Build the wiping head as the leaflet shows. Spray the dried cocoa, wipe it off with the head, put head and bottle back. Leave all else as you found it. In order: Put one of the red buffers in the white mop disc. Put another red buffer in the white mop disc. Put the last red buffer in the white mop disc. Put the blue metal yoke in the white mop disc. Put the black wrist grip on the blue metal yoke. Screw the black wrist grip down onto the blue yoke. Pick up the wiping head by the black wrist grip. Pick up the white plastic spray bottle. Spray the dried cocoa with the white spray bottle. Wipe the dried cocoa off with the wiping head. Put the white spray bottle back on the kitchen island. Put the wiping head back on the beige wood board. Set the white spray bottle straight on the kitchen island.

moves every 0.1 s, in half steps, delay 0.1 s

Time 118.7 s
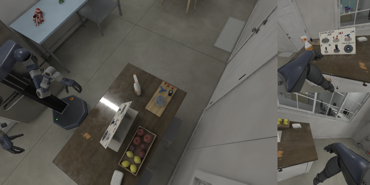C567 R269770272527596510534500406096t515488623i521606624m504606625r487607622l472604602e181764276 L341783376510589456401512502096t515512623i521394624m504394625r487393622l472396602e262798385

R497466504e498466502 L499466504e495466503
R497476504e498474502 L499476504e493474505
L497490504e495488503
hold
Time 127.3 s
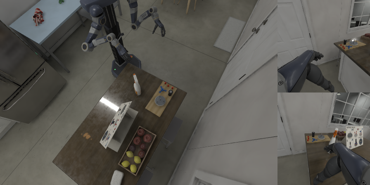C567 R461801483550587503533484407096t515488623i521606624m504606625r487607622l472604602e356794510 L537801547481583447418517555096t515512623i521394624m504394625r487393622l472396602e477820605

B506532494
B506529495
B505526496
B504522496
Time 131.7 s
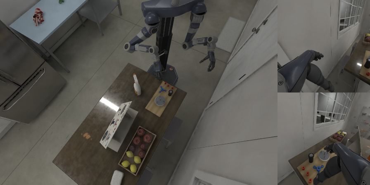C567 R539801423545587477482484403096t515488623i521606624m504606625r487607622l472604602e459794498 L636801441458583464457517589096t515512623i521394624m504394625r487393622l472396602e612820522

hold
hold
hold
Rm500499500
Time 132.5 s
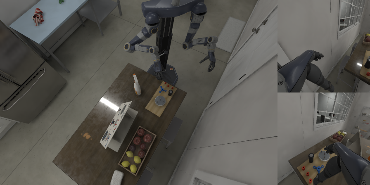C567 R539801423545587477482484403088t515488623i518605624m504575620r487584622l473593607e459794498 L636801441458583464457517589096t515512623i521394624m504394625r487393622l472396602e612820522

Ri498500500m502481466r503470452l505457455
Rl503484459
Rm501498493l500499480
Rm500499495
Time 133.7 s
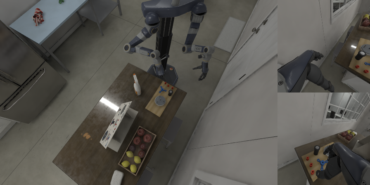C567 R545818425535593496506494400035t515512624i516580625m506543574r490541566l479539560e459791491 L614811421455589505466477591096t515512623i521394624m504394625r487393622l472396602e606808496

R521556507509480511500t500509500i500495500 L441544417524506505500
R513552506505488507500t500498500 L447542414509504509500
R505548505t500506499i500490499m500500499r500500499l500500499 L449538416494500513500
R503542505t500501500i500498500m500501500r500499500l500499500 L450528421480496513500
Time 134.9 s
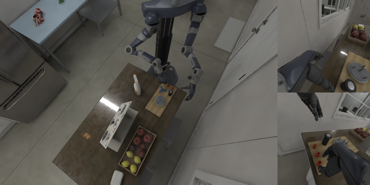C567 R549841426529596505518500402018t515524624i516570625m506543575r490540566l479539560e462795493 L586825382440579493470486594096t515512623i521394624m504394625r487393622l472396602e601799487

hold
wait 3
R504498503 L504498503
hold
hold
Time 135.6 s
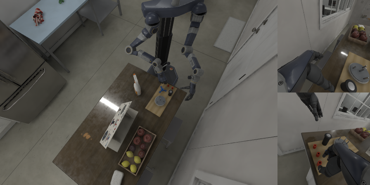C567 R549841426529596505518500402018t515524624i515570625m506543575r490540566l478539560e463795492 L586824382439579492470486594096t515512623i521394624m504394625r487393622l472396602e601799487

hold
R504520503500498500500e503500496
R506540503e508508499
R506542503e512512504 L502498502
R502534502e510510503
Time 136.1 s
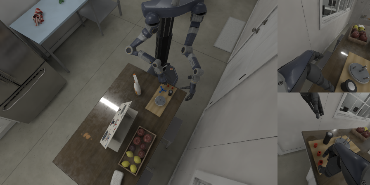C567 R550847426529596506519500402018t515523624i515570625m506543575r490540566l478539560e464797493 L586824382439579492470486594096t515512623i521394624m504394625r487393622l472396602e601799487

R500518502
hold
hold
Rt500503500i500497500
Rt500504500
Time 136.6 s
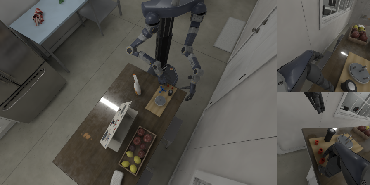C567 R549851426529596506519500402017t515524624i515569625m506543575r490540566l478539560e464797494 L586824382439579492470486594096t515512623i521394624m504394625r487393622l472396602e601799487

Ri500496500
Rt500503500i500496500
Rt500503500
Rt500503500i500496500
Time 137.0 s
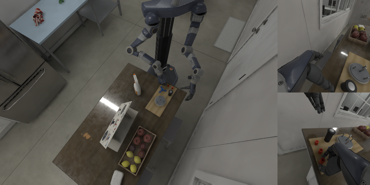C567 R549851426529596506519500402011t515528624i515565625m506543574r490540566l478539560e464797494 L586824382439579492470486594096t515512623i521394624m504394625r487393622l472396602e601799487

Rt500503500i500496500
Rt499503500i500496500
Rt500503500i501496500
Rt500501500i500501500
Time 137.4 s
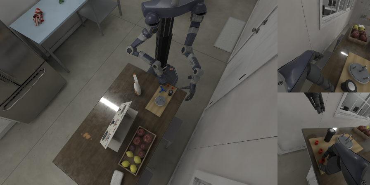C567 R549851426529596506519500402006t515531624i516561626m506543574r490540566l478539560e464797494 L586824382439579492470486594096t515512623i521394624m504394625r487393622l472396602e601799487

Rt501503499i501496499m500500499l500500499
Rt501508498i501491497m500500497r500500497l501500497
Rt501511497i502487496
Rm500500497r500500497
Rt501512496m500500497r500500497l501500497
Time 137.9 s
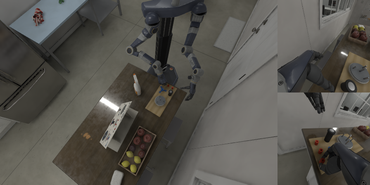C567 R549851426529596506519500402005t515532624i516560625m506543572r490540563l479539557e464797494 L586824382439579492470486594096t515512623i521394624m504394625r487393622l472396602e601799487

Rm500500497
Rm500500497r500500497
Rm500500497r500501497l500500498
R502494502
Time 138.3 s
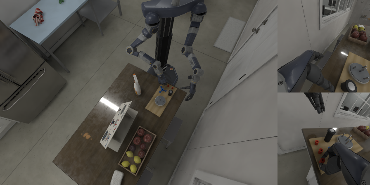C567 R549851426529596506519500402004t516532624i516560625m506544568r490540560l479539555e464797494 L586824382439579492470486594096t515512623i521394624m504394625r487393622l472396602e601799487

R502468502m500500497r500501497l500501498
R502436502
R500410498m500500497r500501498l500501498
R500402486500500502500e488460454
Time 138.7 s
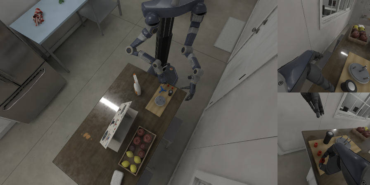C567 R549841425529596506519500402004t516532624i516560625m507544565r490541557l479540552e462794491 L586824382439579492470486594096t515512623i521394624m504394625r487393622l472396602e601799487

R495426451e496456439
R489460416m500501499r499502499l500501499e505460436
R484482395e512464439
R483492391e520468442
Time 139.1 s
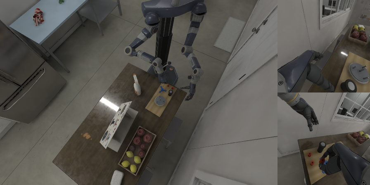C567 R547828412528596506519500402005t516532624i516560625m507544563r490543556l478541551e463785477 L586824382439579492470486594096t515512623i521394624m504394625r487393622l472396602e601799487

R482496393e526472443
R482498395e530474446
R483500403e535478448
R486502413e537482455
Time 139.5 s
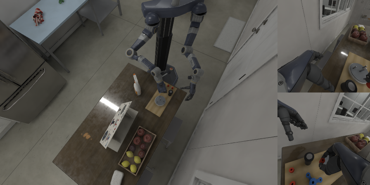C567 R544827387528596506519501402005t516532624i516560625m507545563r489543556l478542551e469778465 L586824382439579492470486594096t515512623i521394624m504394625r487393622l472396602e601799487

R489516432
R490528452
R493532477
R497530494
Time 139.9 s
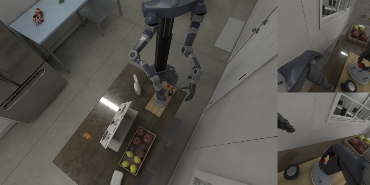C567 R541831373528596506519501402005t516532624i516560625m507545563r489543556l478542551e476779460 L586824382439579492470486594096t515512623i521394624m504394625r487393622l472396602e601799487

R500518502
hold
hold
hold
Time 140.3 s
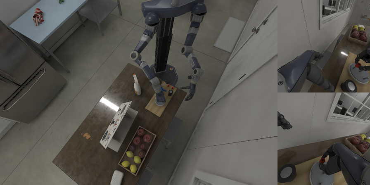C567 R541834373528596506519500402005t516532624i516560625m507545563r489543556l478542551e476780460 L586824382439579492470486594096t515512623i521394624m504394625r487393622l472396602e601799487

R502502502
R500504502498502500500
R500506502
R499508504496500499500
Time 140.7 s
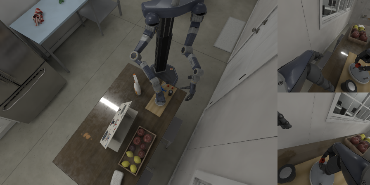C567 R541836372529596505518499402005t516532624i516560625m507545563r489543556l478542551e476781461 L586824382439579492470486594096t515512623i521394624m504394625r487393622l472396602e601799487

R499508504
R499506504
R502506502
R502508502
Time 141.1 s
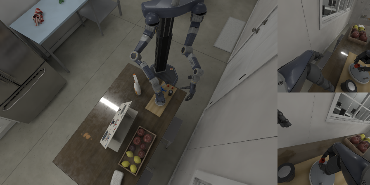C567 R541838372529596503519498402005t516532624i516560625m507545563r489543556l478542551e476782461 L586824382439579492470486594096t515512623i521394624m504394625r487393622l472396602e601799487

R502508502
R499510504
R499510504
R500508502
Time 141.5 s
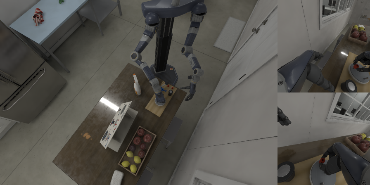C567 R541840372529596503519498402005t516533624i516560625m507545563r489543556l478542551e477783462 L586824382439579492470486594096t515512623i521394624m504394625r487393622l472396602e601799487

R502508502
R502508502e505498497
R501510504e505498497
R501510504t502511497
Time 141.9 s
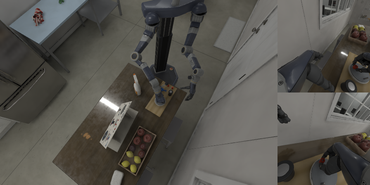C567 R541843372529596503519498402005t516533624i516560625m507545563r489543556l478542551e477783462 L586824382439579492470486594096t515512623i521394624m504394625r487393622l472396602e601799487

R502510502
R502508502
R501508504
R501508504
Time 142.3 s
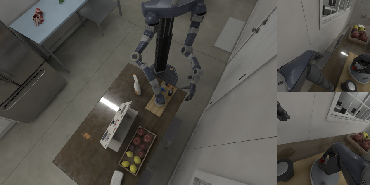C567 R541845372529596503519498402005t517532624i516560625m507545563r489543556l478542551e478784462 L586824382439579492470486594096t515512623i521394624m504394625r487393622l472396602e601799487

R501508504
R502498502500500500500
hold
hold
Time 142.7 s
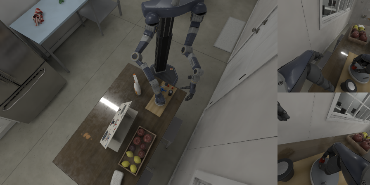C567 R541845372529596503519497402005t517532624i516560625m507545563r489543556l478542551e478785462 L586824382439579492470486594096t515512623i521394624m504394625r487393622l472396602e601799487

hold
hold
hold
R501478504
R501456504
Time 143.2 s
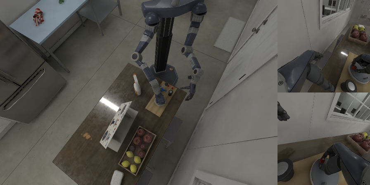C567 R541843372529596503519498402005t517532624i516560625m507545563r489543556l478542551e478784462 L586824382439579492470486594096t515512623i521394624m504394625r487393622l472396602e601799487

R502452502500500500500
R501466504t499512497
R502480502
hold
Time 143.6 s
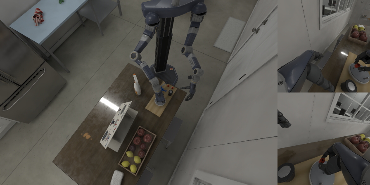C567 R540836372529596503518498402005t516532624i516560625m507545563r489543556l478542551e476782462 L586824382439579492470486594096t515512623i521394624m504394625r487393622l472396602e601799487

R504498503
hold
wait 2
R503498505502500500500
R504496503504500499500
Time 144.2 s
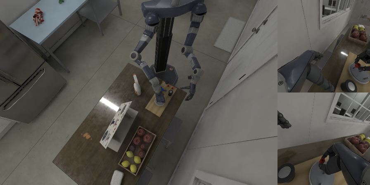C567 R541836372529596504519498402005t515532624i516560625m507545563r489543556l478542551e476781461 L586824382439579492470486594096t515512623i521394624m504394625r487393622l472396602e601799487

R502498502
R502504502
R501508504
R501508504
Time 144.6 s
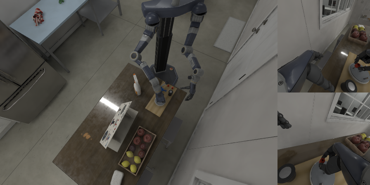C567 R541837372530595505519500402005t515532624i516560625m507545563r489543556l478542551e477782461 L586824382439579492470486594096t515512623i521394624m504394625r487393622l472396602e601799487

R500508502t502512496
R502508502
R502508502
R502510502
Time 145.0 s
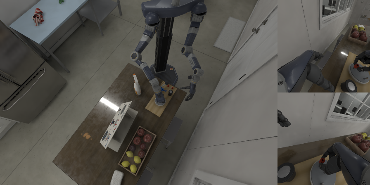C567 R541839372530595505519500402005t516533624i516560625m507545563r489543556l478542551e478783461 L586824382439579492470486594096t515512623i521394624m504394625r487393622l472396602e601799487

R503510505e505496495
R503508505e505496495
R502508502
R502510502
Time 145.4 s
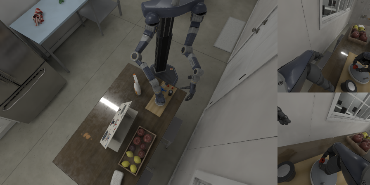C567 R541842372530595505519500402005t516533624i516560625m507545563r489543556l478542551e478783461 L586824382439579492470486594096t515512623i521394624m504394625r487393622l472396602e601799487

R502508502
R501508504
R501510504
R502510502
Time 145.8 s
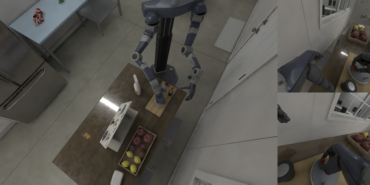C567 R541844372530595505519500402005t516533624i516560625m507545563r489543556l478542551e479784462 L586824382439579492470486594096t515512623i521394624m504394625r487393622l472396602e601799487

R502504502
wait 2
Rt500509498i501492498
Rt500503499i500497499
Rt500499500i500501500
Rt500498500i500502500
Rt500497500i500503500
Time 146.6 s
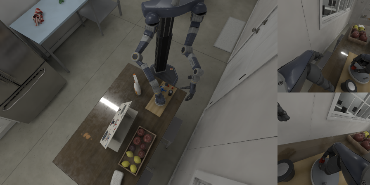C567 R541845372530595505519500402007t516531624i516561625m507545563r489543556l478542551e479784461 L586824382439579492470486594096t515512623i521394624m504394625r487393622l472396602e601799487

Rt500496500i500504500
Rt499494500i499507500m500501503r500498504l500499504
Rm500499506r500499503l500499503
Ri499504500m500500506r500498507l501498506
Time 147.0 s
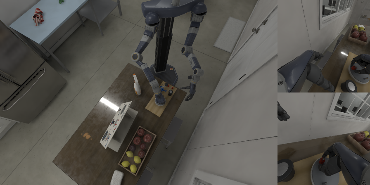C567 R541845372530595505519500402015t516526624i516567625m507545564r490542558l478541553e479784462 L586824382439579492470486594096t515512623i521394624m504394625r487393622l472396602e601799487

Rm500500506r500500504l501500503
Rt500499500r500500504l500500503
Rr500500502l500500502
R502492502m499500502r500500502
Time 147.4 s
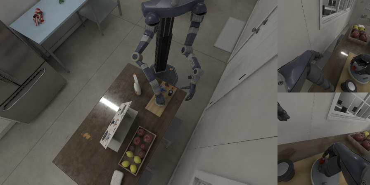C567 R541845372530595505519500402018t515524624i515570625m507545571r490541563l478540557e479784462 L586824382439579492470486594096t515512623i521394624m504394625r487393622l472396602e601799487

R502468502
R501440506r500500501l501500501
R507422523500506500500m500500501r500499501e474472500
R514422544500512498500e466476510
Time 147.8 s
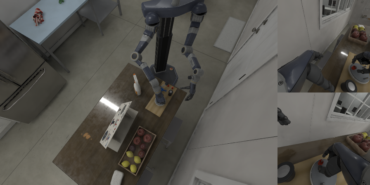C567 R541836373530595505518500402018t515524624i515570625m506544573r490541565l478540559e475781462 L586824382439579492470486594096t515512623i521394624m504394625r487393622l472396602e601799487

R524450574501522494500m500499501r500499501l500499501e468502528
R531480597501530492500e476532543
R536496608501532492500e489550549
R536500608501534492500m500500501e503558549
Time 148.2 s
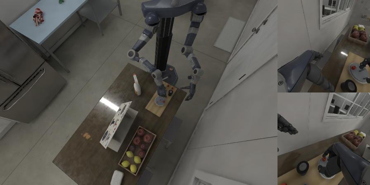C567 R546827390534594499499499400018t515524624i515570625m506543574r490540566l478539560e469786471 L586824382439579492470486594096t515512623i521394624m504394625r487393622l472396602e601799487

R536502606501534492500e516560547
R536506602501532492500e524560544
R531522585501526494500e527556542
R523540566501520496500e525548542
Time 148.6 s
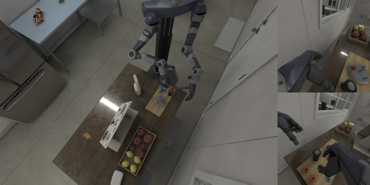C567 R554828412539591489474500403018t515524624i515570625m506543574r490540566l478539560e473799482 L586824382439579492470486594096t515512623i521394624m504394625r487393622l472396602e601799487

R515552540500512498500e517532535
R506554517e509518523
R501544504
R502530502
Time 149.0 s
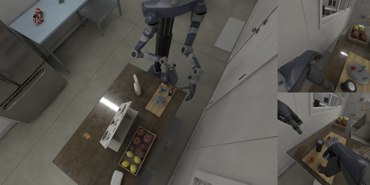C567 R556839418540591486467500406018t515524624i515570625m506543574r490540566l478539560e475804488 L586824382439579492470486594096t515512623i521394624m504394625r487393622l472396602e601799487

R501516504
hold
hold
R502500502
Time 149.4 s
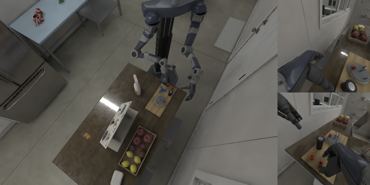C567 R556842418540591486467500405018t515524624i515570625m506543574r490540566l478539560e475805489 L586824382439579492470486594096t515512623i521394624m504394625r487393622l472396602e601799487

hold
hold
R502518502
R502536502500500498500
R502538502
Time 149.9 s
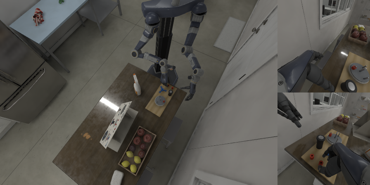C567 R556846418540591487467501405018t515524624i515570625m506543574r490540566l478539560e476806490 L586824382439579492470486594096t515512623i521394624m504394625r487393622l472396602e601799487

R500532502
R500518502
hold
hold
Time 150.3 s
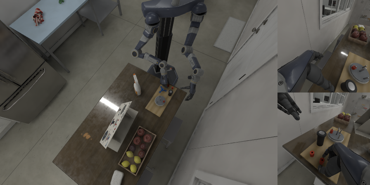C567 R556851418540591487467501405018t515524624i515570625m506543574r490540566l478539560e476807492 L586824382439579492470486594096t515512623i521394624m504394625r487393622l472396602e601799487

hold
Rt500504500i500495500
hold
Ri500495500
Rt499503500i500495500
Rt499503500i500495500
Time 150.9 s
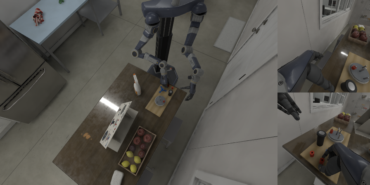C567 R556851418540591487467501405011t515528624i515565626m506543574r490540566l478539560e476807492 L586824382439579492470486594096t515512623i521394624m504394625r487393622l472396602e601799487

Rt500503500i501495500
Rt500503500i501495500
Rt500503500i500495500
Rt500502500i500497499
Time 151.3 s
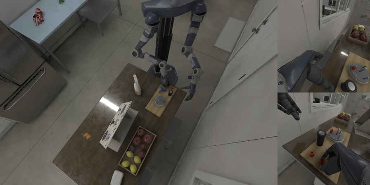C567 R556851418540591487467501405007t515530624i516560626m506543574r490540566l478539560e476807492 L586824382439579492470486594096t515512623i521394624m504394625r487393622l472396602e601799487

Rt501506498i501493497m500500498r500500498l501501498
Rt501511496i502489495m500500497r500500497
Rt501513496i502489496l501501497
Rm500500497r500500497
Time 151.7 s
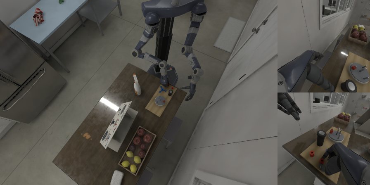C567 R556851418540591487467501405005t515531624i516558625m506544572r490540563l479540557e476807492 L586824382439579492470486594096t515512623i521394624m504394625r487393622l472396602e601799487

Ri502489497m500500497r500500497l501500498
Rm500500497l500500498
Rm500500497r500500497l500500498
hold
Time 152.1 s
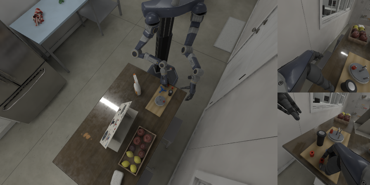C567 R556851418540591487467501405005t515531624i517559625m506544568r490540560l479540554e476807492 L586824382439579492470486594096t515512623i521394624m504394625r487393622l472396602e601799487

Rm500500497r500501497l500501498
R501482504e497494490
R501450504m500500497r500501498l500501498e495488481
R500420500e494484473
R497402494t502512497m500501498r500501499l500501498e495478463
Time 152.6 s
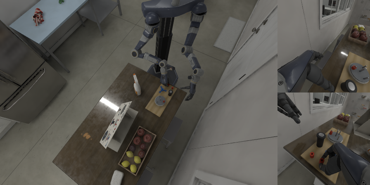C567 R556843418540590487467501406005t515531624i517559625m506544565r490541557l478541552e475804489 L586824382439579492470486594096t515512623i521394624m504394625r487393622l472396602e601799487

R481412473500504502500e492474458
R460444442500508502500e487472464
R445474418498510500500i501488496m500500499r500501499e486470470
R438490409498510500500
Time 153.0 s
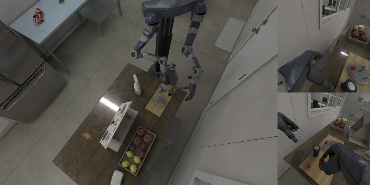C567 R549828408539591485463500407005t516531624i516559626m506545564r490542557l478542551e473798481 L586824382439579492470486594096t515512623i521394624m504394625r487393622l472396602e601799487

R436496406500510500500
R436498408498510500500e494472469
R441498415498510500500e496470469
R446498422498510500500e502474468
